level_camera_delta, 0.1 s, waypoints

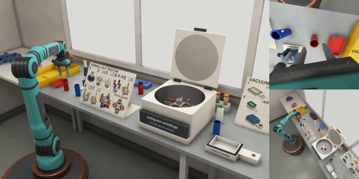R -575 814 1980, 0 100 0, -96 0 29, 54. Base. Camera 1773, -1 44 90, 100 3 0

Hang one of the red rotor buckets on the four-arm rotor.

R500516500
